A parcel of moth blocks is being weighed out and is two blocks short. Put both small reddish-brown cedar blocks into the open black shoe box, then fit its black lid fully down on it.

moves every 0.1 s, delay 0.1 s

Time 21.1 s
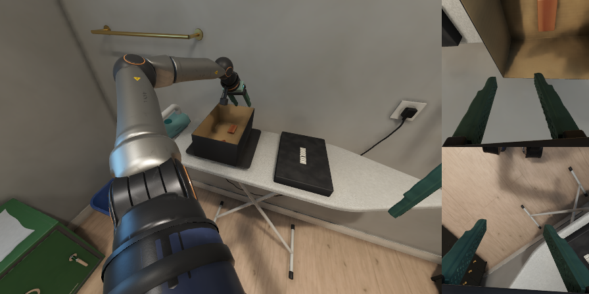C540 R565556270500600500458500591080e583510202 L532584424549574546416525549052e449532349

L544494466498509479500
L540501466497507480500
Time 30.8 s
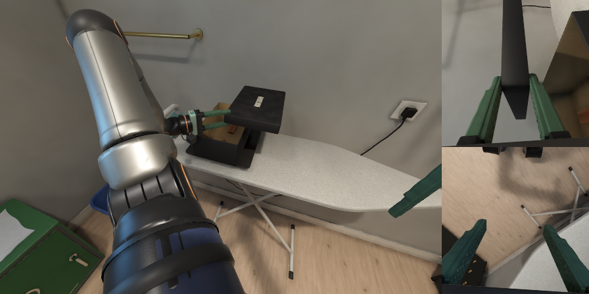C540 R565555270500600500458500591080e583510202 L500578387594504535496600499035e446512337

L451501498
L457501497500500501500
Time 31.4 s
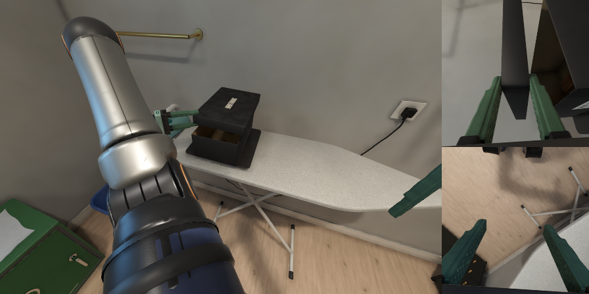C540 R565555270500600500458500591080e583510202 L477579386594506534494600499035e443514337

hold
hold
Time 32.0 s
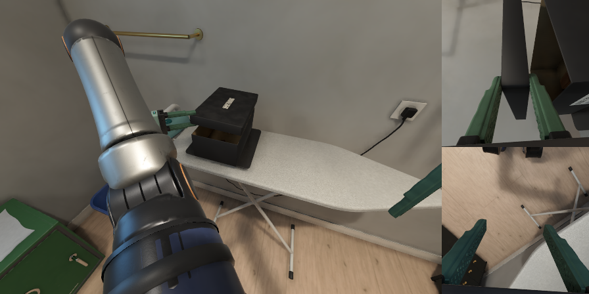C540 R565555270500600500458500591080e583510202 L476579386594506534494600499035e443515337

L500512500
L500515500499500502500
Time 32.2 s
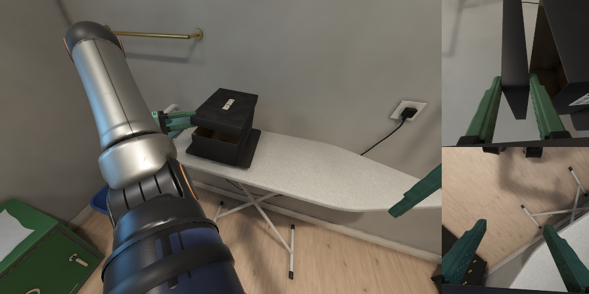C540 R565555270500600500458500591080e583510202 L476581386594507533493600499035e443516338

L500514499499500502500
L498511499500500502500
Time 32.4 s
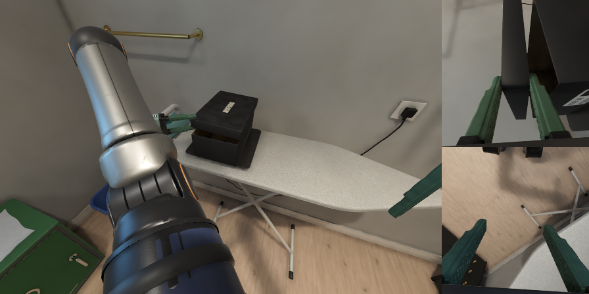C540 R565555270500600500458500591080e583510202 L476584386594508533492600498035e443518339

L497506499500500502500
L497503498
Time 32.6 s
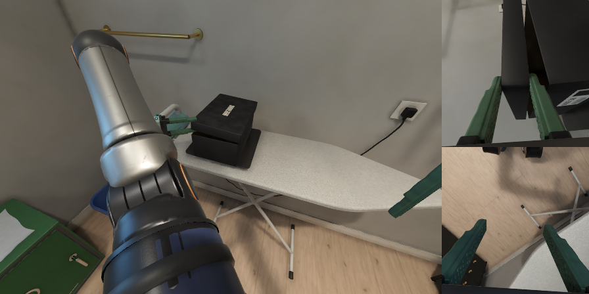C540 R565555270500600500458500591080e583510202 L476586386594510533490600498035e443519340

L498501499499500502500
L500501500499500502500
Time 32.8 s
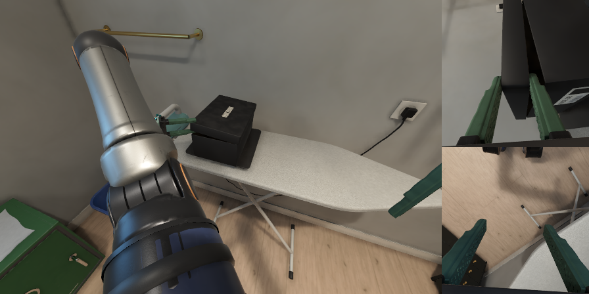C540 R565555270500600500458500591080e583510202 L475587385594511533489599497035e443518340

L500501500500500502500
L500500500500500502500
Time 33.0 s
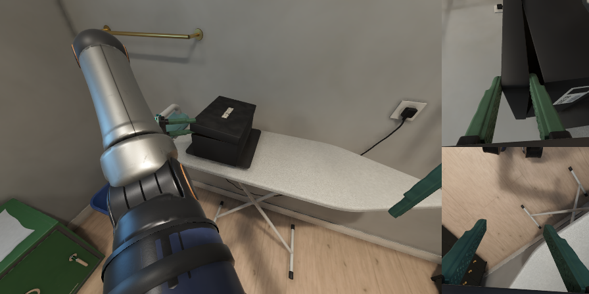C540 R565555270500600500458500591080e583510202 L475587386593513533487599496035e444518339

L500500500
hold
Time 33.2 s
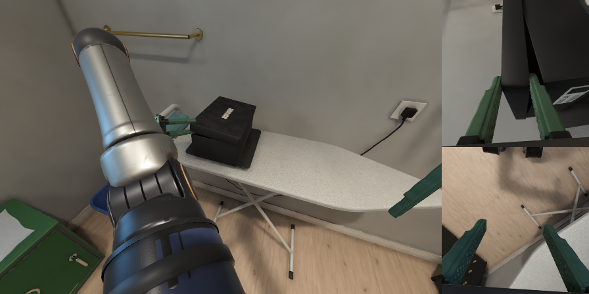C540 R565555270500600500458500591080e583510202 L475587386593514533486599497035e444517339

hold
L500500500500500500510
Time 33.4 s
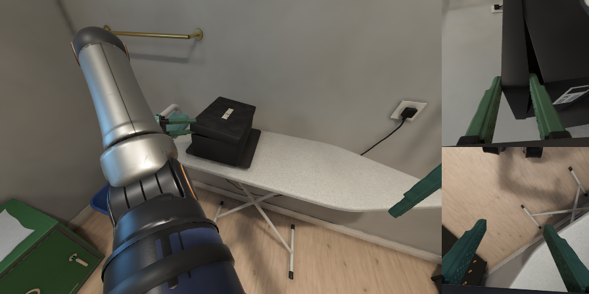C540 R565555270500600500458500591080e583510202 L475587386593515533486599497035e444517339

L500500500500500500504
hold
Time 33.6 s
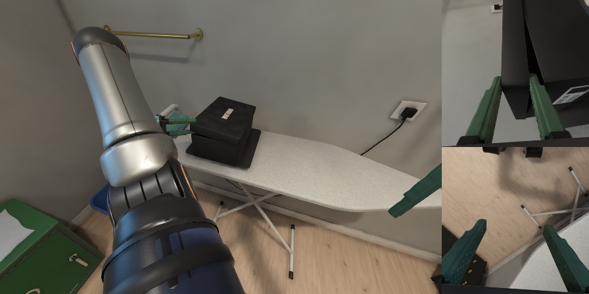C540 R565555270500600500458500591080e583510202 L475587386593515533486599497041e444517339

hold
L498500499
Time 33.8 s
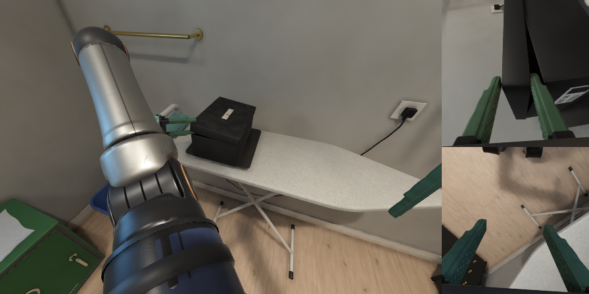C540 R565555270500600500458500591080e583510202 L475587386593515533486599497039e444517339

L494500498
L488500496
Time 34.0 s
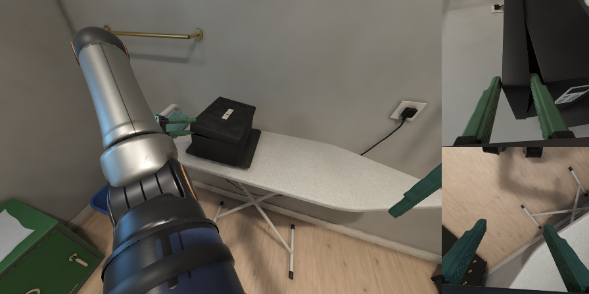C540 R565555270500600500458500591080e583510202 L474587385593515533486599496039e444517339

L482500494
L481501493
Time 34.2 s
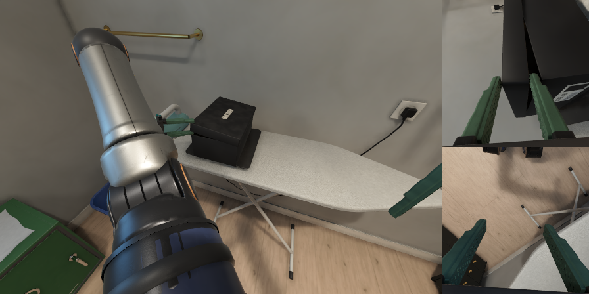C540 R565555270500600500458500591080e583510202 L470587384593515533486599496039e443518339

L484501494
L490500497
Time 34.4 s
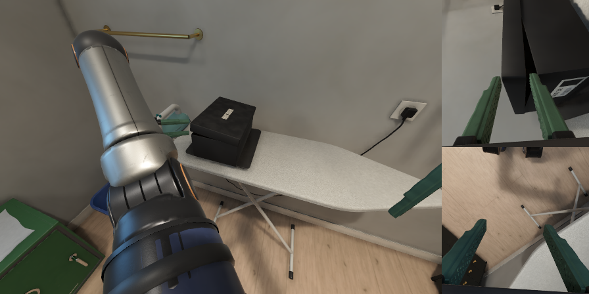C540 R565555270500600500458500591080e583510202 L466587382593515533486599496039e443519340

hold
L499500499
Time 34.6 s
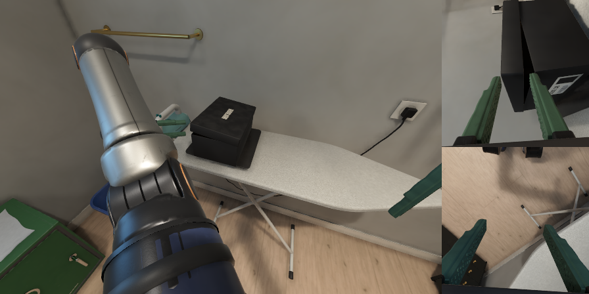C540 R565555270500600500458500591080e583510202 L465587382593515533486599496039e442520340

hold
L500500500
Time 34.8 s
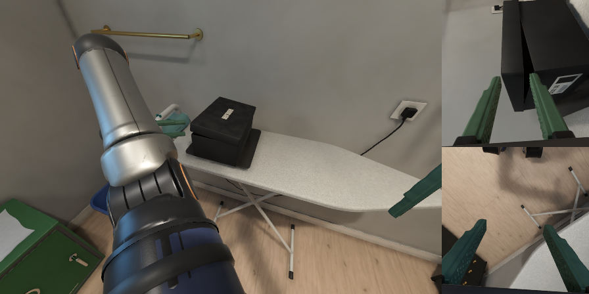C540 R565555270500600500458500591080e583510202 L465587382593515533486599496039e442520340

L500495500
L499486500500501502500e505489497
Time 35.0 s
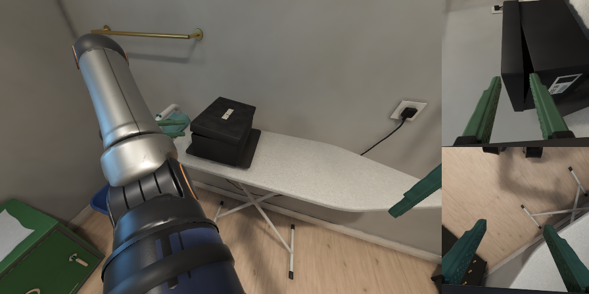C540 R565555270500600500458500591080e583510202 L465587382593515533486599496039e442519339

L497473499500502504500e508478492
L497460498499503505500e505467480
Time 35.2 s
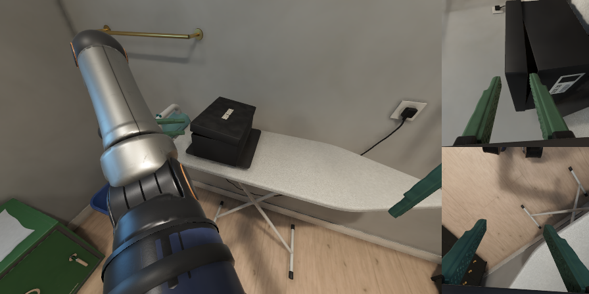C540 R565556270500600500458500591080e583510202 L465581382593517531483598496039e444514338

L502462501498504506500e507469480
L512475508498505508500
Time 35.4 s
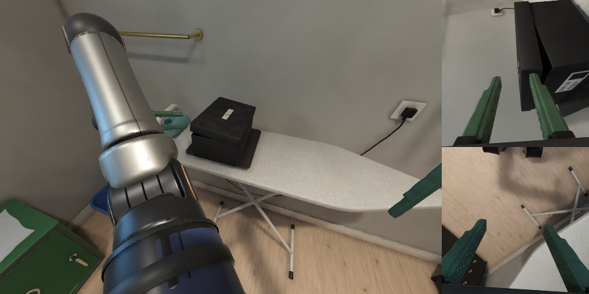C540 R565556270500600500458500591080e583510202 L464573382593521530480598496039e446507333

L525490517498507510500
L535502523498508511500
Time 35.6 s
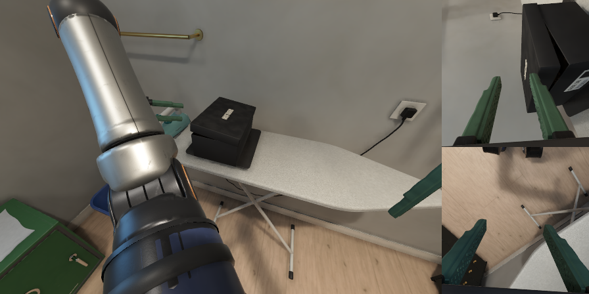C540 R565555270500600500458500591080e583510202 L468569384593528525473596495039e450504333

L539508525498507512461
L538509525498507512500
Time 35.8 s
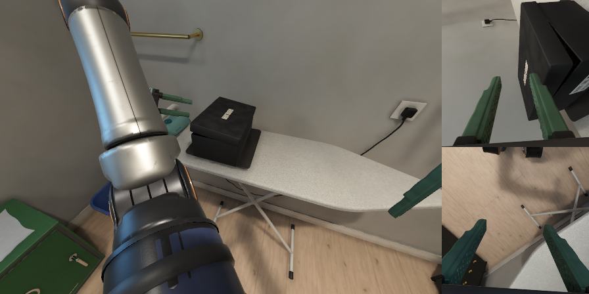C540 R565556270500600500458500591080e583510202 L476571389591536519464593496039e455503335

L539509526498507512500
L537510525498507512500
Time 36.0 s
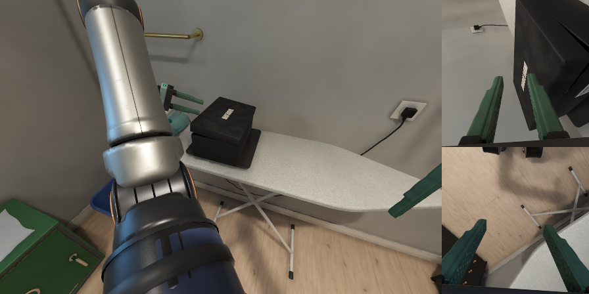C540 R565555270500600500458500591080e583510202 L487573397588547512453588497020e460504337

L538511526498507511500
L538513526498506510500e526516518
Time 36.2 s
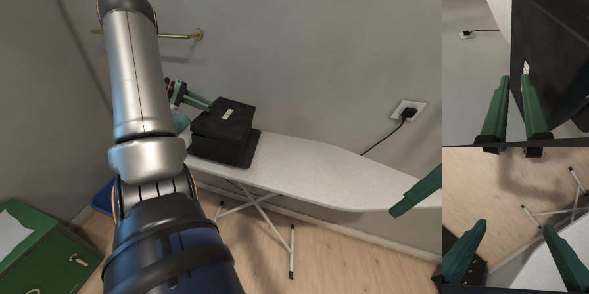C540 R565555270500600500458500591080e583510202 L496575402584555506445584498002e466506341

L537515526499505508500e525520518
L534517525499503506500
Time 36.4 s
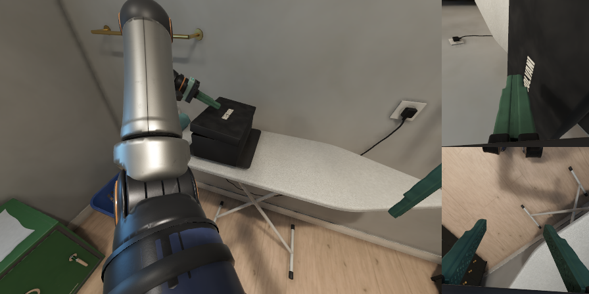C540 R565556270500600500458500591080e583510202 L502578406581559503441581499000e471511345

L527519520499502505500
L515520512500501503500
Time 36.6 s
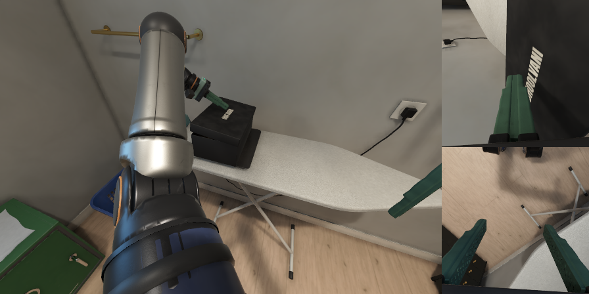C540 R565556270500600500458500591080e583510202 L510583413577563499437577500000e475516348

L503517504
L494512499
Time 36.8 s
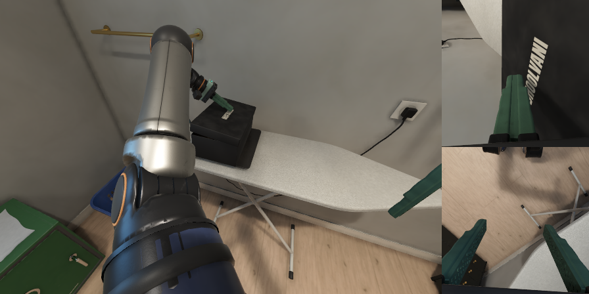C540 R565556270500600500458500591080e583510202 L512586414577564499436577500000e475519350

L490509496500500500500
L488509494
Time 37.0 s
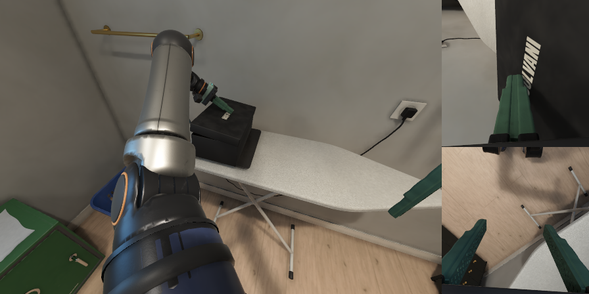C540 R565556270500600500458500591080e583510202 L510589413577564499436577500000e474520350

L489506494
L492504496
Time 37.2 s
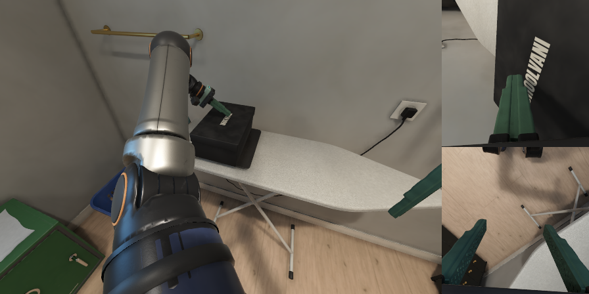C540 R565556270500600500458500591080e583510202 L508590412577564499436577500000e473519350

L496502498
L498501499
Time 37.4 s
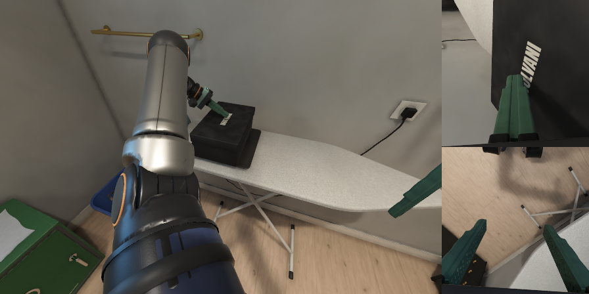C540 R565556270500600500458500591080e583510202 L506591411577564499436577500000e472519350

hold
L500500500
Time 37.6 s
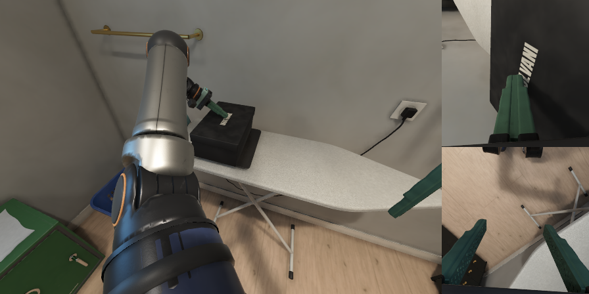C540 R565556270500600500458500591080e583510202 L506591411577564499436577500000e472519350

hold
L500502500
L500505500
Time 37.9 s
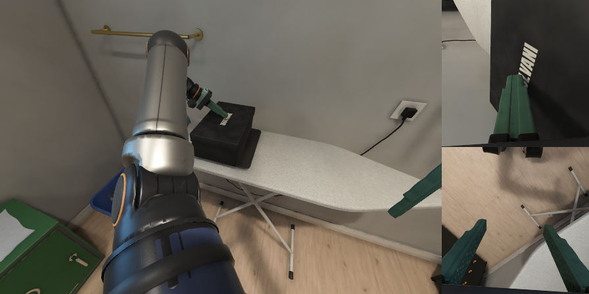C540 R565556270500600500458500591080e583510202 L506591411577564499436577500000e472519350

L500508500
L500509500
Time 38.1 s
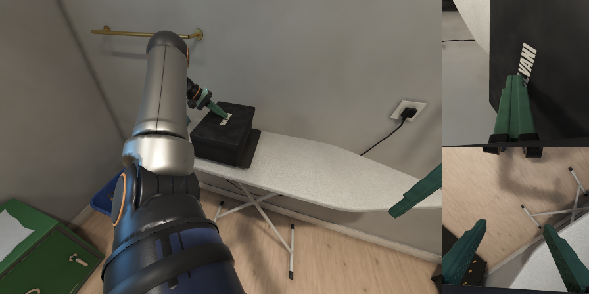C540 R565556270500600500458500591080e583510202 L506593411577564499436577501000e472520350

L500509500
L499511500
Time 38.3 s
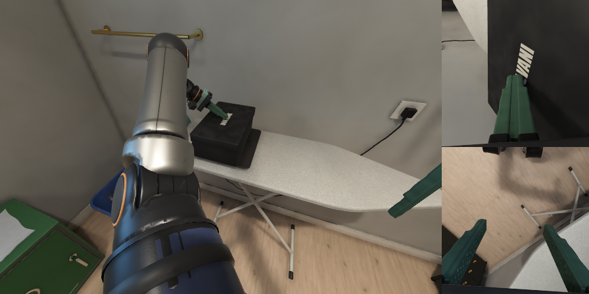C540 R565556270500600500458500591080e583510203 L506593412577564500436577501000e472521351

L500511500
L500511500
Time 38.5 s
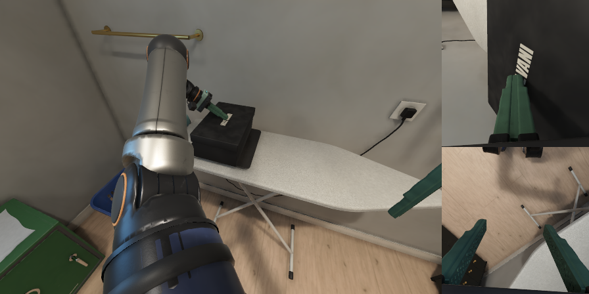C540 R565556270500600500458500591080e583510203 L506594412578563500437578501000e472521351

hold
L500511500499500502500
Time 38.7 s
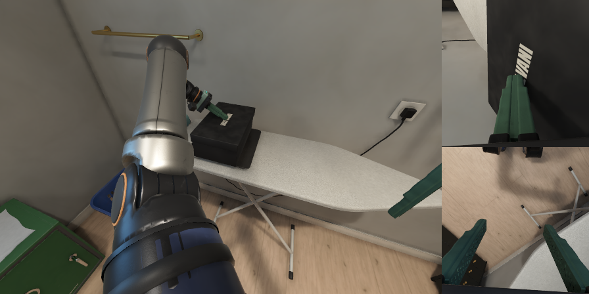C540 R565556270500600500458500591080e584510203 L506594412578563500437578501000e472521351

hold
L500507500
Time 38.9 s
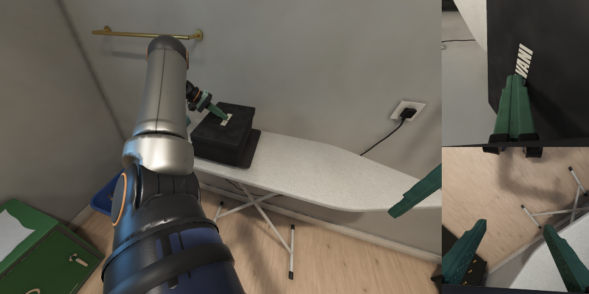C540 R565556270500600500458500591080e584510203 L506594412578563500437578501000e472521351

L499502500
L498491500
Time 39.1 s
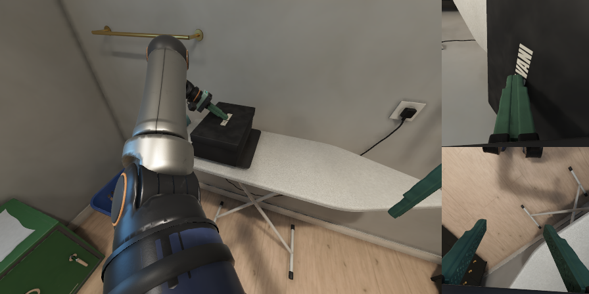C540 R565556270500600500458500591080e583510203 L506593412577563500437577501000e472521351

L495475500
L492459500
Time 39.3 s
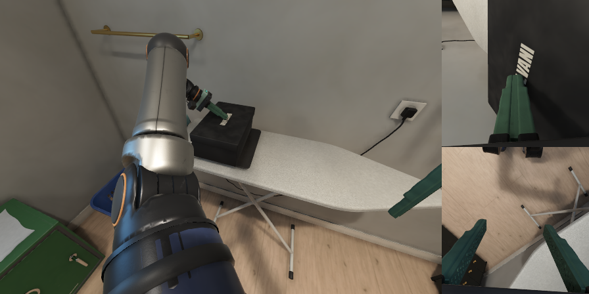C540 R565556269500600500458500591080e583510202 L505591411577564499436577500000e472518349

L489453500
L489458500500500500540
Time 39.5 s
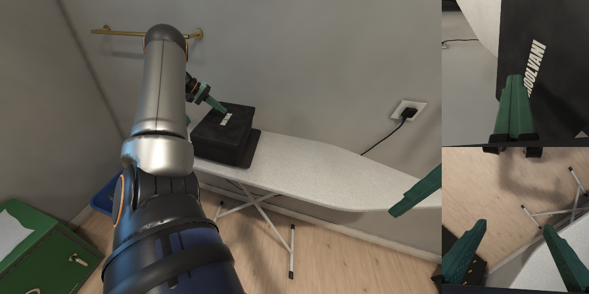C540 R565555270500600500458500591080e583510202 L503581411577564499436577501000e472514347

L491468500500500500540
L495481500500501500540
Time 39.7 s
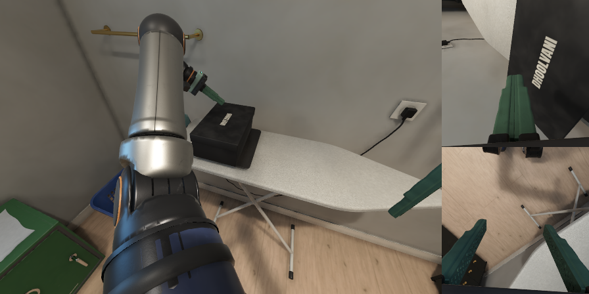C540 R565556270500600500458500591080e583510202 L501571411576565500435576500012e471511345

L498492500500501500540
L500500500500500500540
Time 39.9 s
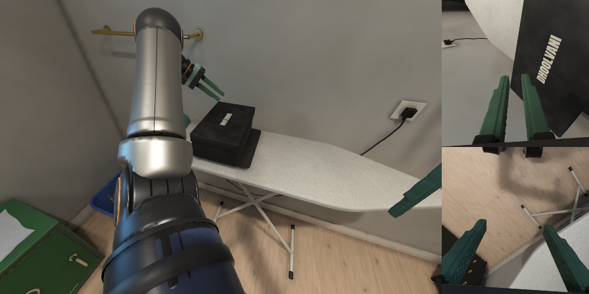C540 R565556270500600500458500591080e583510202 L500568411576565499435576501026e471511345

L500501500500500499540
L500500500500500499540
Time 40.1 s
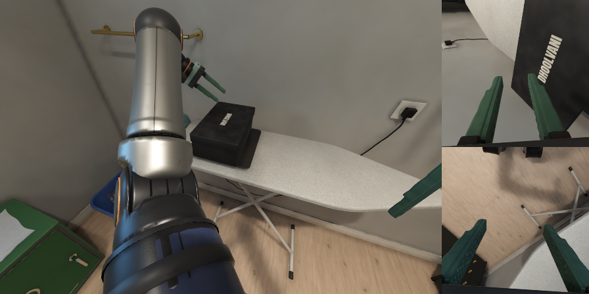C540 R565556270500600500458500591080e583510202 L500569411577564499436577501048e471511345

L500500500500500500532
hold
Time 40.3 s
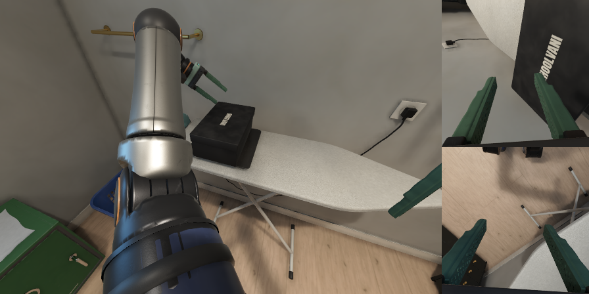C540 R565556270500600500458500591080e583510202 L500569411577564499436577501066e471511345

hold
hold
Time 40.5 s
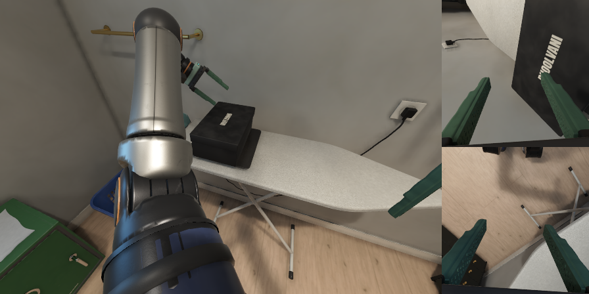C540 R565556270500600500458500591080e583510202 L500569411577564499436577501079e471511345

hold
hold
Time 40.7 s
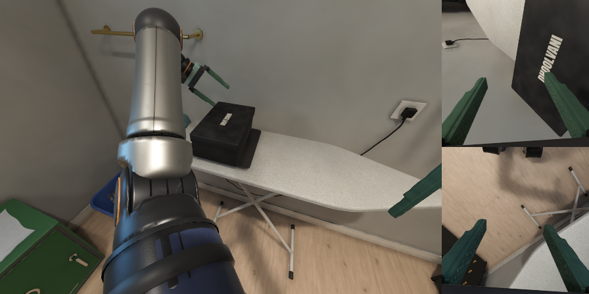C540 R565556270500600500458500591080e583510202 L500569411577564499436577501080e471511345

hold
hold
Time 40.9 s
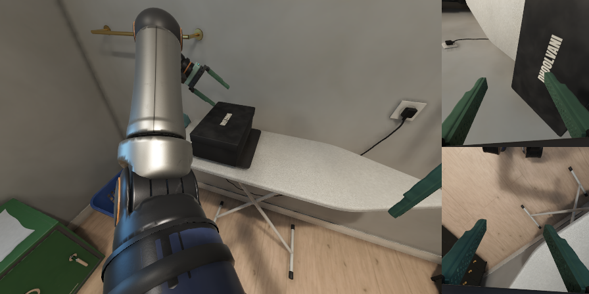C540 R565556270500600500458500591080e583510202 L500569411577564499436577501080e471511345

hold
hold
